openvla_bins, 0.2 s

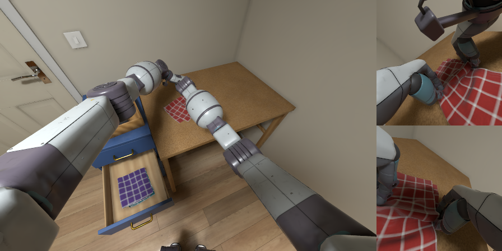R 87 -114 948, 0 62 78, 92 -30 24, 18, tips 22 40 153, 30 83 155, 6 75 155. L -27 -224 999, 13 58 81, -93 36 -11, 0, tips 21 -53 151, 30 -69 154, 6 -66 153. Base. Head 3 52. Camera 1493, 0 -62 -78

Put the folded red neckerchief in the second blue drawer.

127 128 128 128 128 128 17 128 130 128 128 126 128 128 126 128 128 128 128 128 128 128 0 128 128 128 128 128 128 128 128 128 128 128 128 128 128
